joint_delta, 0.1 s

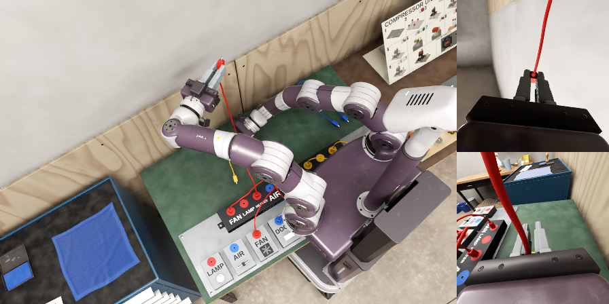R joints -23 46 55 47 -78 -64 -148, 463 197 133, 1 96 -28, 100 -1 0, 13. L joints 27 2 21 80 -91 -97 77, 469 147 626, 33 -94 1, 94 33 -1, 15. Torso joints 793. Base. Camera -119 465 1554, 37 -17 -91, -64 -76 -12

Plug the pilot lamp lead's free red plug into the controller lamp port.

R501500501500500499499500 L500500500500500500500485 B500500500
